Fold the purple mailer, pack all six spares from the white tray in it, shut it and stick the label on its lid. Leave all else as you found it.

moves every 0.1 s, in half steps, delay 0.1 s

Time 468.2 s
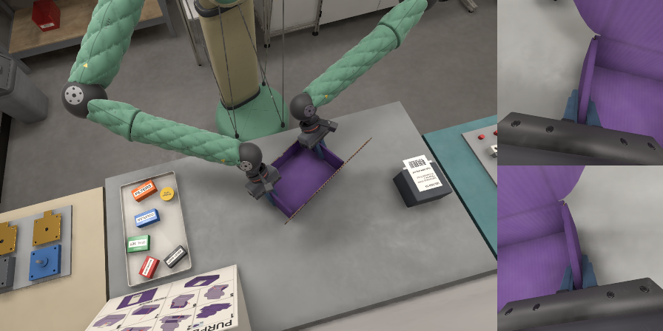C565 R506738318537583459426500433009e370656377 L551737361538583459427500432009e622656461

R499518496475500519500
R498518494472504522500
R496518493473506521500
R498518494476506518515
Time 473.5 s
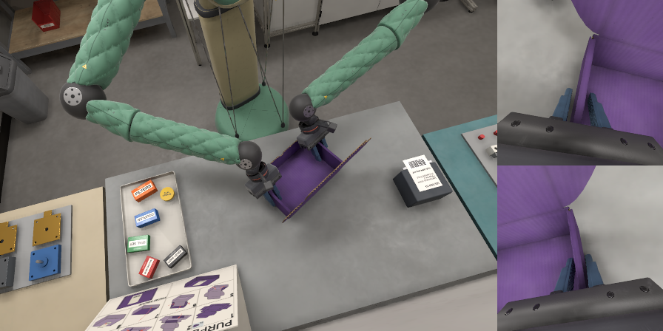C565 R506736318538582458426500433011e369656378 L550738360538583458426500433031e622656461

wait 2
R501498504500500500497
R501506504500500500497
R501514504500500500497e515506495
R501522504500500500497
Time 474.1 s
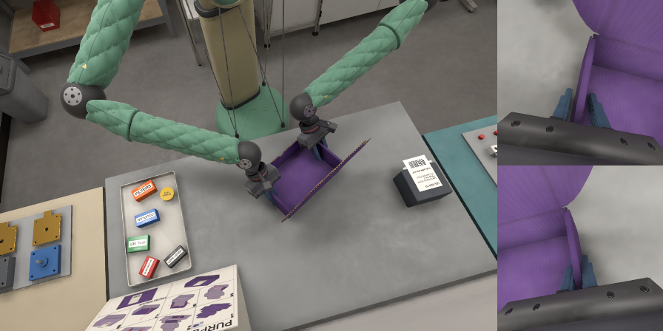C565 R505736318538582457425500433009e369656378 L550738360537583458426500433031e623656462

R501528504
R501528504
R501526504498498501500
R498524501491500508500 L504508502
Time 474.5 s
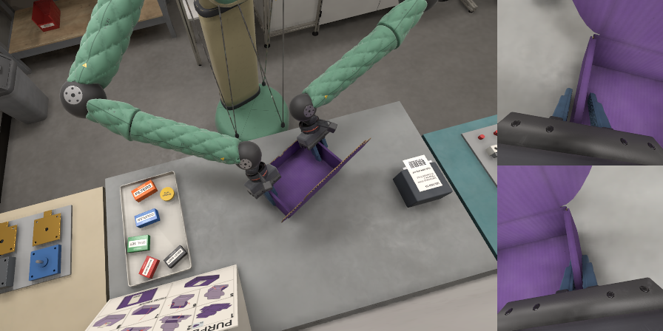C565 R505737318538582457425500433009e369656378 L550738360537583459426500433031e622656461

R496522498483500514500
R495522497477500523500
R493522495474502525500
R493520495476504524500
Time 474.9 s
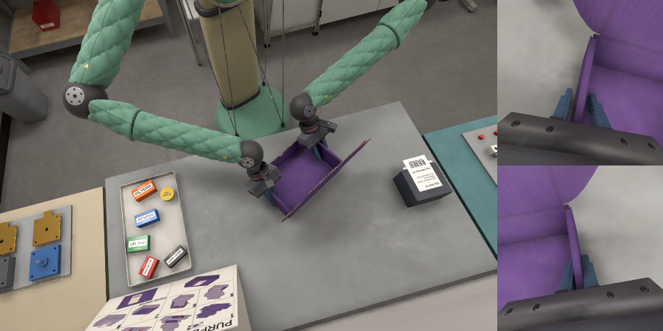C565 R505738318533582454427491432012e370657377 L550738360537583459426500433031e622656461

R493520495480506520515
R495520497483506514500
hold
hold
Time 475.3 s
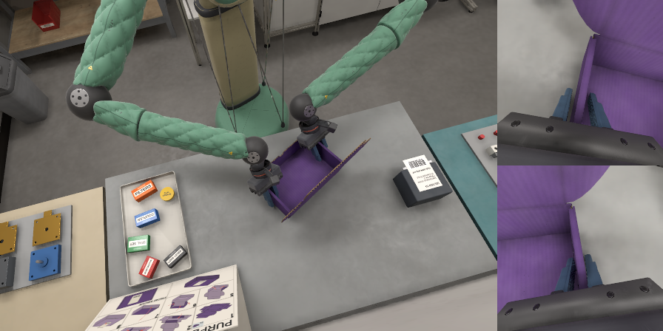C565 R504738317526581447429479433025e373658377 L550738360537583459426500433031e622656461

R500516500493504501500
R504512502502502490500 L504502502
R507506505511502480500 L504498502
R508494506516502473500 L504490502
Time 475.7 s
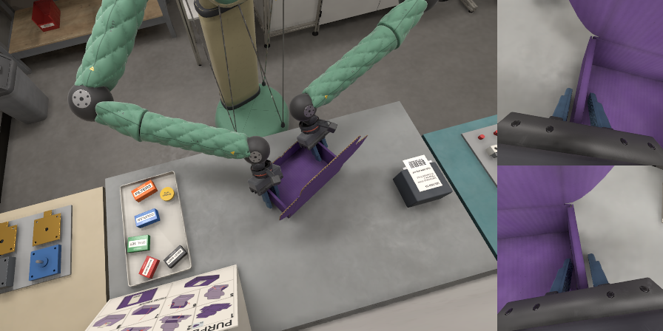C565 R504738317524582447428479434030e373658377 L550738360537583459426500433031e622656461

R508482506518502471500e481486503 L505484503e502490496
R505482506511500480500 L504486505496502498500
L501490504
R501494507
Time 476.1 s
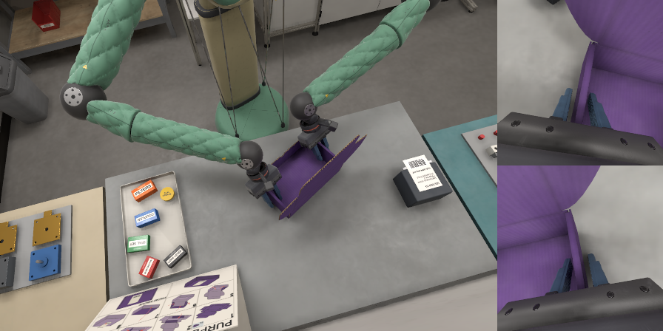C565 R506736318537582457425499434030e369655377 L551736360538582457425500433031e623654461

hold
hold
hold
hold
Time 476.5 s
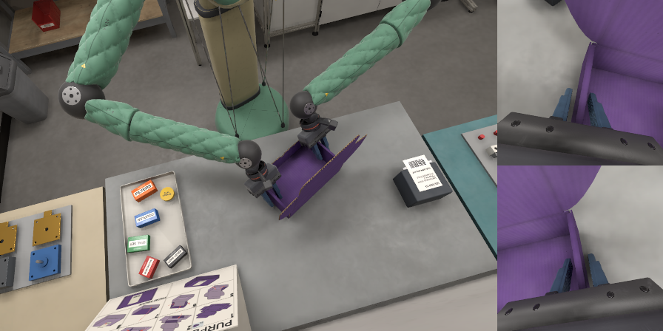C565 R506736318538582457426500433030e368655378 L551735360538582456425499434031e624654462

hold
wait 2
R498496504
hold
R500498503
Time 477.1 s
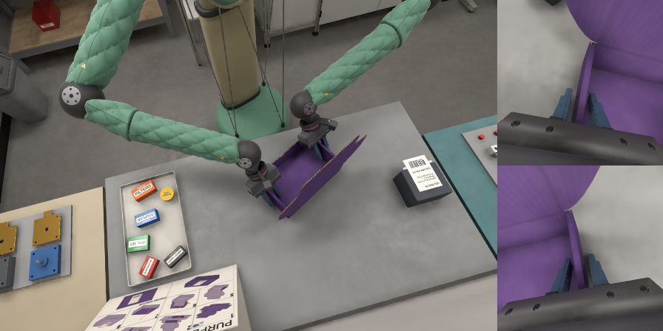C565 R505736319538582457426500433030e368655378 L551736360538582456425499434031e624654462

hold
R501494502 L501494502
R501470504 L504470502502500499500
R498442504500502500530 L508442501
R488412505500500500500 L514410509501500504500e523456502
R470400508501494502500 L520394523502502511500e543440516
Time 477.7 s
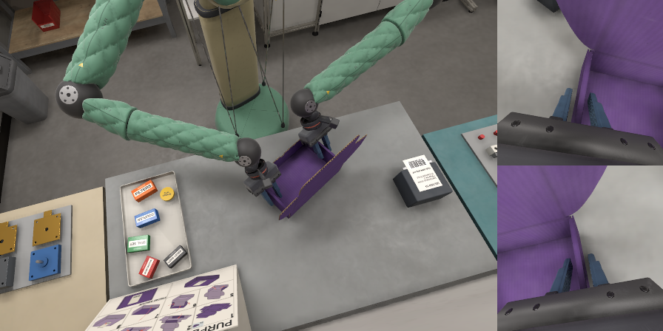C565 R505730318538582457425500434030e367653378 L552730360538582457425500434031e625651462

R434418510501480507500 L536406551505504530500e577442561
R401456514503464513500 L547434576508508552500e599466610
R383476514502458514500 L559448589510510563500e605482645
R378488516502458514500 L559454589510510563500
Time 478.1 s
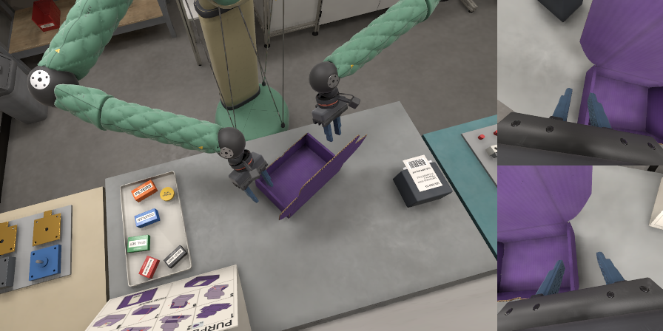C565 R493716320539584463435497424060e354639380 L558712369519589459424487436031e641640475

R373500515502458514500 L547466573509506550500
R367508512503456516500 L533476551506504534500
R367514512503456516500 L513488524503504519500
R369516514505456515500
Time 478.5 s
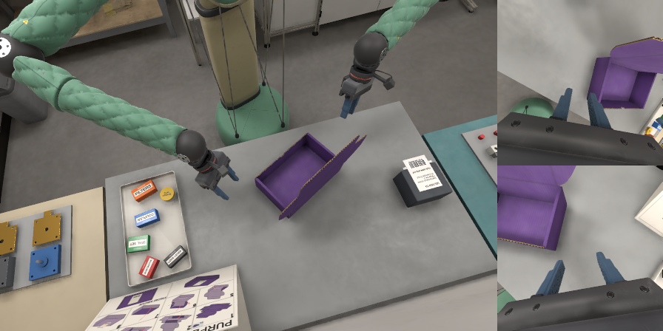C565 R467714323540589476461492408060e337625391 L568705384485592465430465438031e655639500

R371512517503456513500
R374510517502456514500
R373510518502456517500
R373510518502456517500
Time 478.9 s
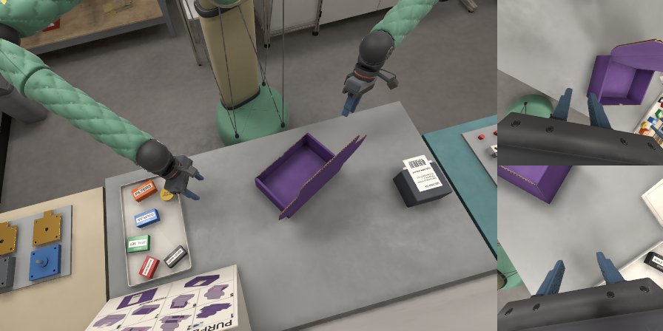C565 R440718326536593490493492401060e327615401 L568705384482592465430463439031e656639503

R371512517502456514500
R373512515502458514500
R369512514503458516500
R376512515502458514500
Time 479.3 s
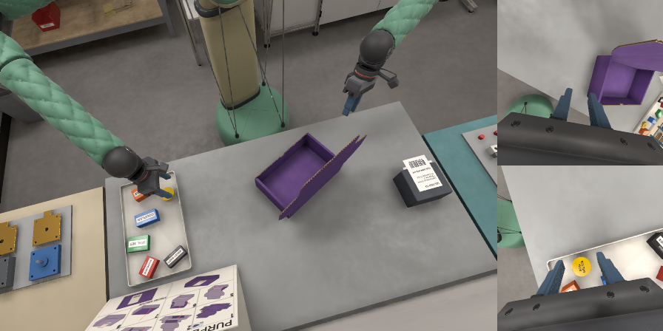C565 R412721329527596501525494403060e320606409 L569705385482592465430463439031e656639503

R391508512501464513500
R419504510501472510500
R450502506501482507500
R470500505500490506500 L503498503
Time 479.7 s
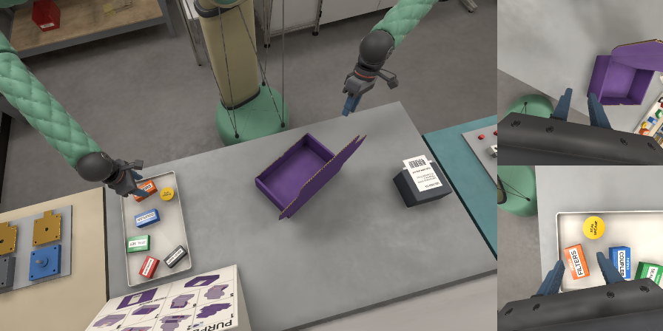C565 R390724331517598508549499413060e317601414 L568705384482592465430463439031e656639503

R485498505500496503500
hold
hold
R501496502
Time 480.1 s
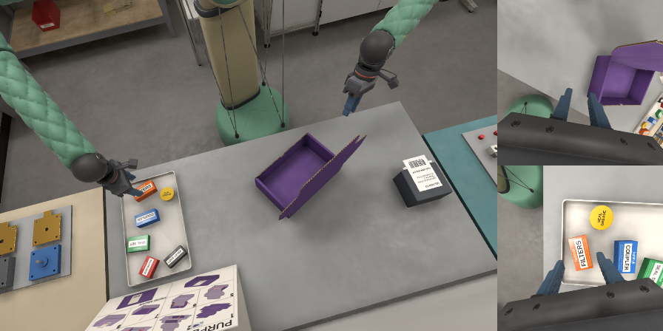C565 R386724332515598509553500415060e316600415 L569705384482592465430463439031e656639503

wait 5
L501498504
hold
L501498504
hold
hold
R502520506500498500500
R504542507
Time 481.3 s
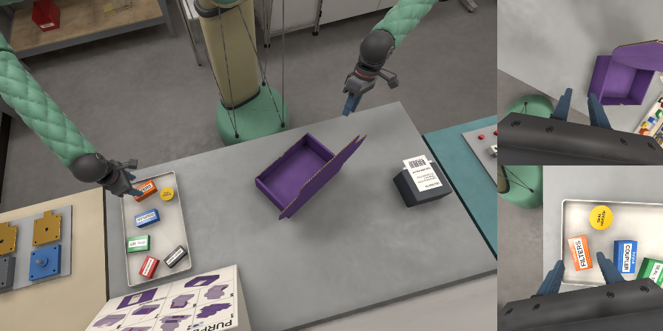C565 R386724332515598509553500415060e317600415 L569705385482592465430463439031e656639503

R505554506
R501552504498500501500
R501548504
R501536504498500501460
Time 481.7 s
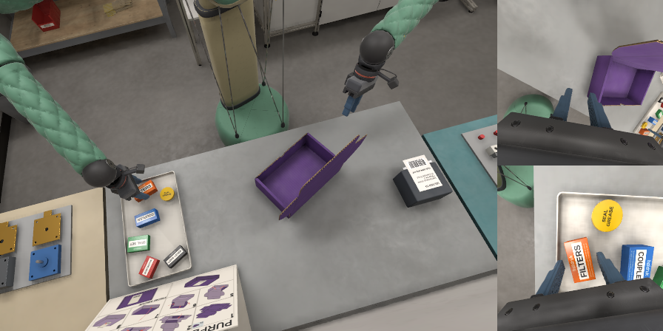C565 R387736332515598509554500416060e319605411 L569705385482592465430463439031e656639503

R501518504500500500460
R501504504500500500460
R500494503500500500460
R501496502500500500460
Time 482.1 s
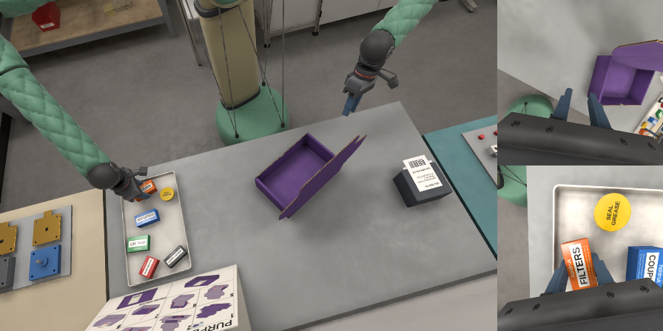C565 R387740333515598509553500416041e320607410 L569705385482592465430463439031e656639503

hold
hold
R500496503
R500490503
R500468503
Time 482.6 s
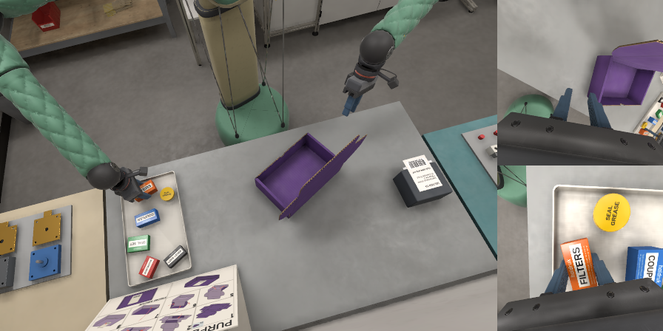C565 R387740332515598510554500416041e320608409 L569705385482592465430463439031e656639503

R508442503
R539430508500510500500
R576430514500520500500
R607448516500528500500
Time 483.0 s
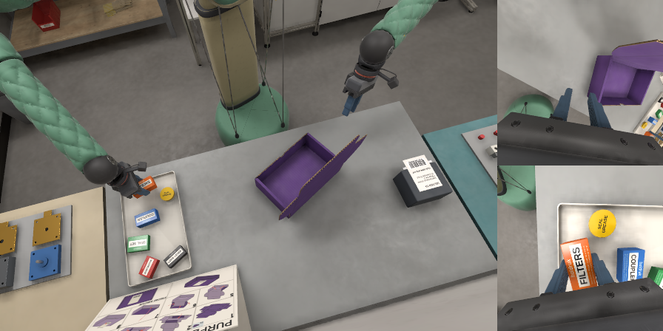C565 R392729333515598509549500413041e318604412 L569705385482592465430463439031e656639503

R626462517500532500500
R629472518500534500500
R632472518500534500500
R628472519500534500500e540546449
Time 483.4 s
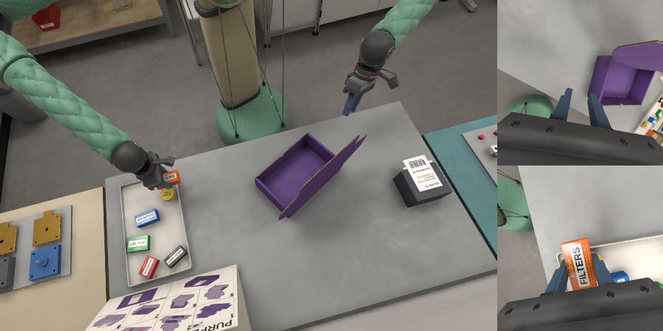C565 R417722336516599505528500404041e321608407 L569705385482592465430463439031e656639503

R629472520499534498500e548546445
R639468520499536498500e558554439
R639470520500534500500e565558435
R629478520500534500500
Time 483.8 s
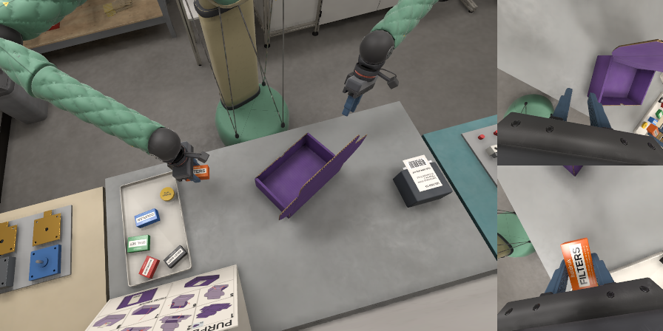C565 R444716339517599501504500400041e329617398 L569705385482592465430463439031e656639503

R628480519499534498500
R631486519500534500500
R629492518500534500500
R631496519499534498500
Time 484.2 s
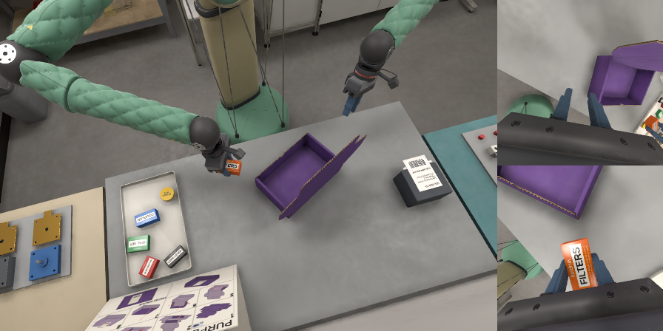C565 R472714342517599497480500402041e343628386 L569705385482592465430463439031e656639503

R631496519499534498500
R633496519500534500500e619560442
R629496518500532500500e624556448
R631496519499532498500e627552454
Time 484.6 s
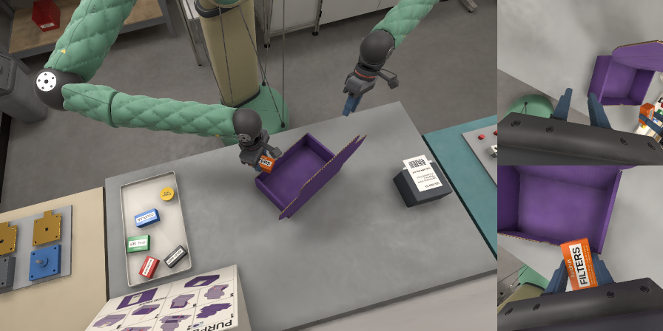C565 R499714345515599493456500410041e364640374 L569705385482592465430463439031e656639503

R629496520499534498500
R629494520500534500500
R625496519500532500500
R605496517497526500500
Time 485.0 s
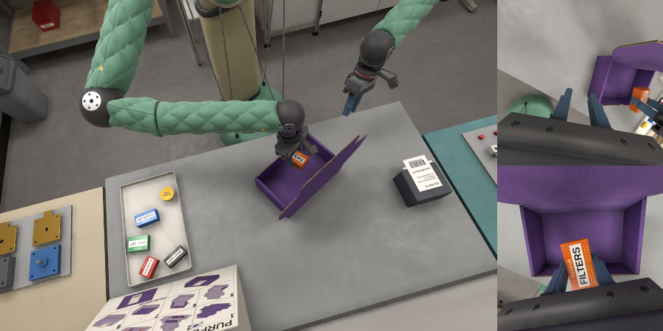C565 R526714348513599490436500423041e389650366 L569705385482592465430463439031e656639503

R584496514497522500500e597524487
R556496510499516498500
R532496506
R512498505500504500500
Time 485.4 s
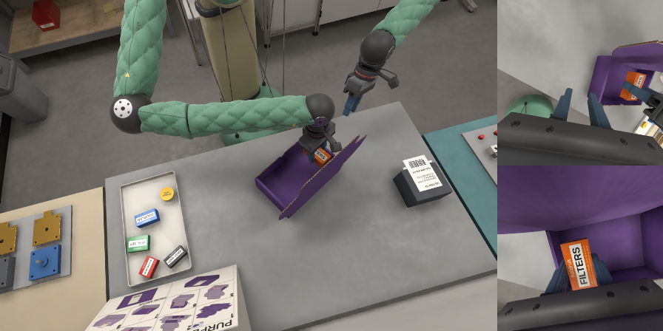C565 R541714350512598487426500433041e407655363 L569705385482592465430463439031e656639503

R503496503
hold
hold
hold
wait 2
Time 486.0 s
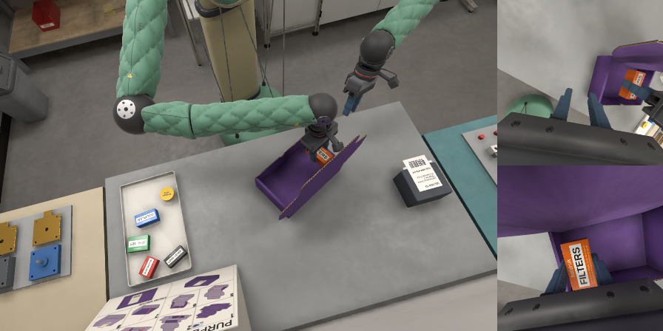C565 R542714350511598487425500434041e409656363 L569705385482592465430463439031e656639503

hold
hold
R498496501
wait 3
R505522496
R511548491
R512574487
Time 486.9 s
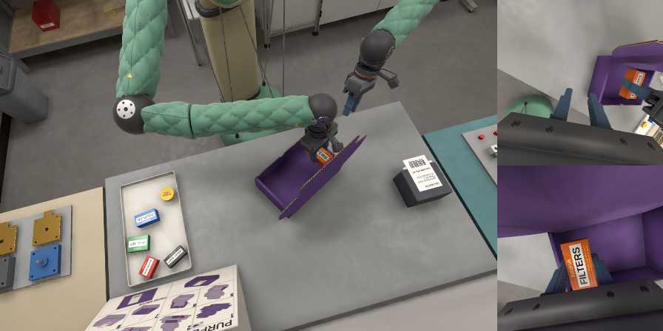C565 R542715350511598487425500434041e410656363 L569705385482592465430463439031e656639503

R515582487e530534511
R511576491e528530510
R505556496e521526509
R500544500e518522508
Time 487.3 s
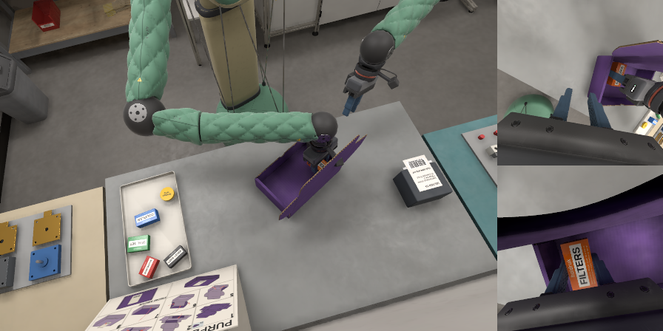C565 R545732347511599487425500434041e413663365 L569705385482592465430463439031e656639503

R498538504500500500515
R500520503500500500511
R500506503
hold
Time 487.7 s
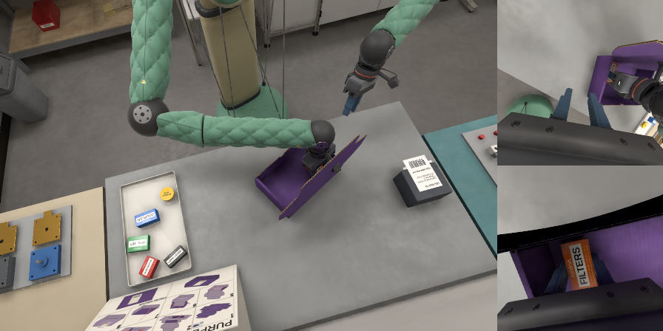C565 R545740347511599487425500434046e414666367 L569705385482592465430463439031e656639503

hold
hold
R498492501
R498472501
R498444504
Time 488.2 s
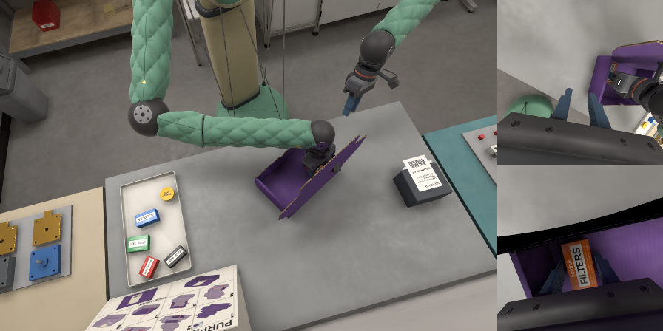C565 R545740346511599487425500434052e414666367 L569705385482592465430463439031e656639503

R494414511
R482396516500498500517e488462484
R455402515500496500500e461456486
R424418507500492500500
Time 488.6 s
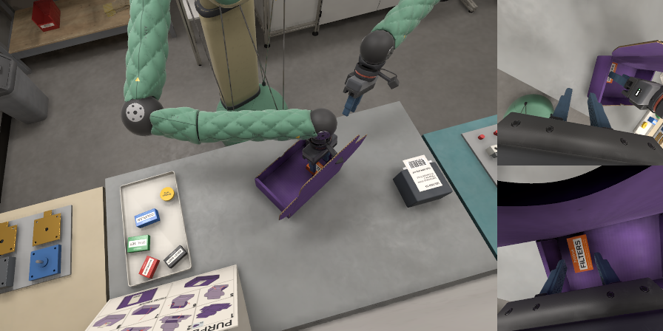C565 R544724348511599487426500433052e411660364 L569705385482592465430463439031e656639503

R395452496500486500500
R381478485500482500500
R375496481501482502500
R377500480501482502500e398462525
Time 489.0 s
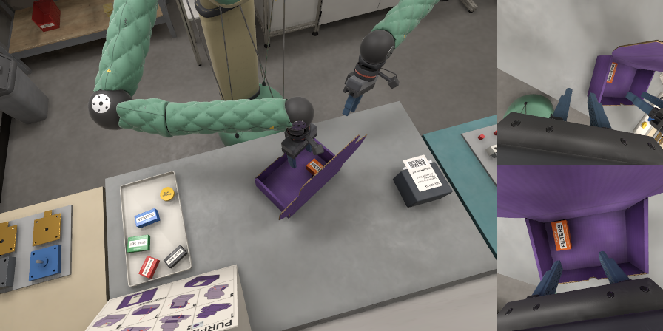C565 R524713347513598487432500427069e391651366 L569705385482592465430463439031e656639503

R375500479501482502500
R377496480500482500500
R379496483500482500500
R378496482500482500500
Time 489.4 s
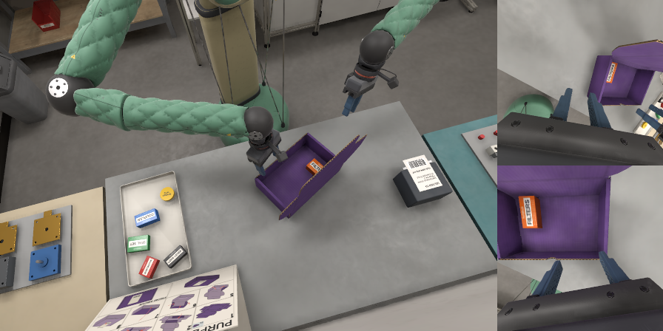C565 R498713343514598490442500418069e367642373 L569705385482592465430463439031e656639503

R378498482500482500500
R375498481500482500500
R377504480501482502500
R379506480501482502500
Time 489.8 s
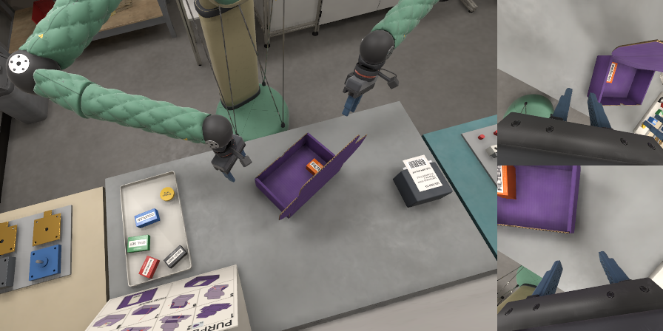C565 R472714339516598492453500412069e347631384 L569705385482592465430463439031e656639503

R378514482500482500500
R378516482500482500500
R381518482500482500500
R381518479498482501500
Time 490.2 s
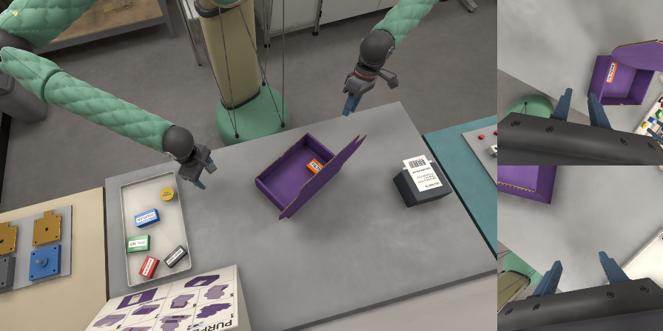C565 R447717335517598494466500406069e332621395 L569705385482592465430463439031e656639503

R382520483498482501500
R384518482500482500500
R399514484500484500500
R417512487500488500500
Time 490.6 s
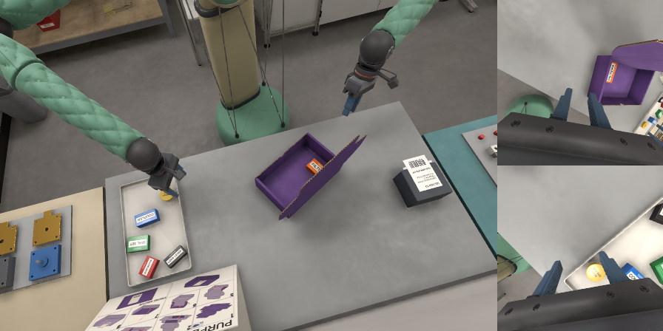C565 R422721330517598496478500402069e324611405 L569705385482592465430463439031e656639503

R444508493500492500500
R466502498498494501500
R484498500
hold
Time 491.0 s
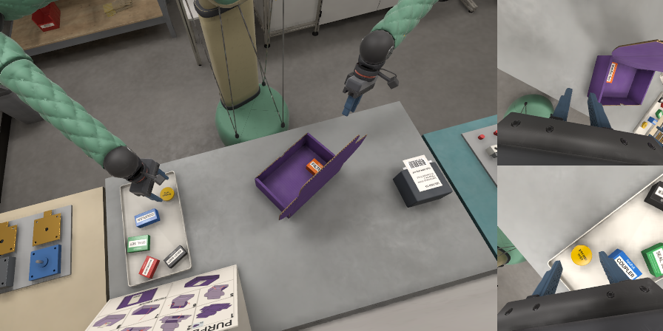C565 R409724328518598497485500401069e321607408 L569705385482592465430463439031e656639503

hold
hold
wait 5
R503496503
hold
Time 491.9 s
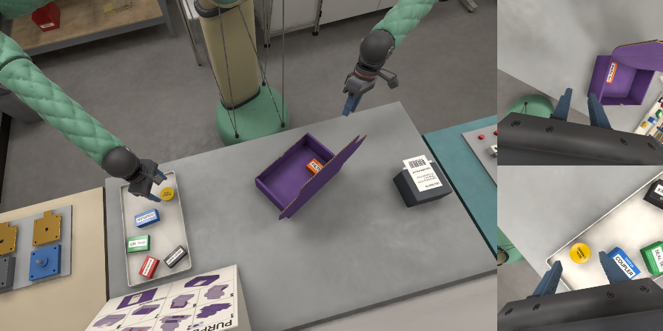C565 R408724328517599497486500401069e320607409 L569705385482592465430463439031e656639503

hold
hold
R501520504
R502542506502500499500
R505556506
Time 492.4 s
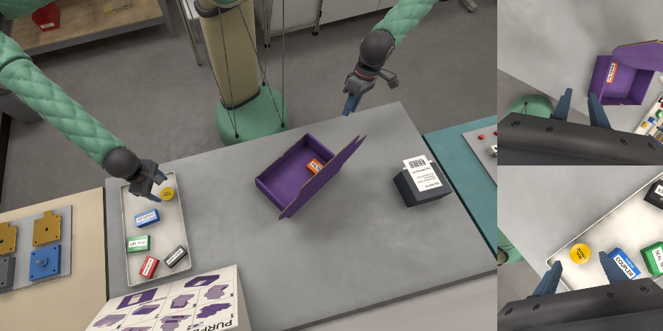C565 R409725328517599497486499401069e321608408 L569705385482592465430463439031e656639503

R503554503
R501548504
R501534504500502500460
R501518504498502501460
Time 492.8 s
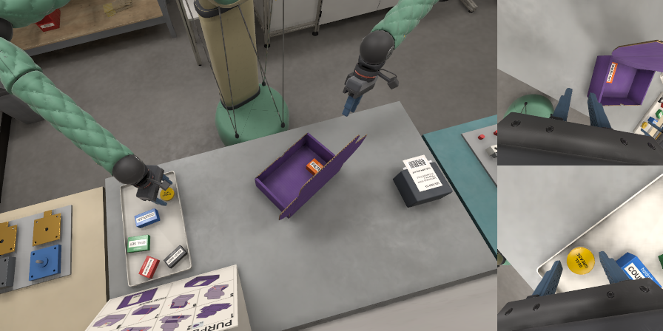C565 R409737328518598498486501401069e323613405 L569705384482592465430463439031e656639503

R500504503498500501460
R500498503500500500490
R500498503500500500490
R500498503500500500490
